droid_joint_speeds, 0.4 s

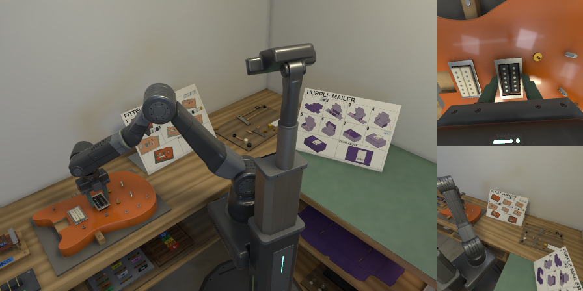R joints -73 46 71 0 63 57, 288 530 939, 0 0 -100, 27 -96 0, 49. Torso joints 453. Base. Camera -783 451 1869, 75 -31 -59, -40 -91 -4

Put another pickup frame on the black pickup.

[0.00, 0.03, 0.02, 0.00, -0.04, 0.00, 0.65, 0.000, 0.000, 0.000, 0.000]
